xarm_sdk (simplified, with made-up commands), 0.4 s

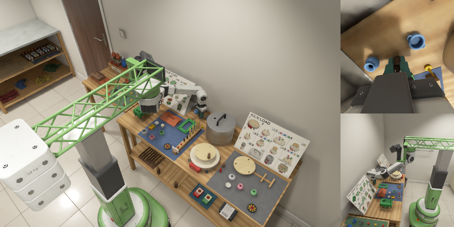R 849 -21 828, -1 0 -100, -25 -97 0, 19. Base. Camera -354 -835 2305, 51 49 -71, 67 -74 -4
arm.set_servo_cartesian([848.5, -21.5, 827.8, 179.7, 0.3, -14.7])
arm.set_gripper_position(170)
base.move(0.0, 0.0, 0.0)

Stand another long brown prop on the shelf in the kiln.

arm.set_servo_cartesian([846.1, -21.9, 884.0, 179.7, 0.0, -15.7])
arm.set_gripper_position(99)
base.move(0.1, -0.1, 0.0)
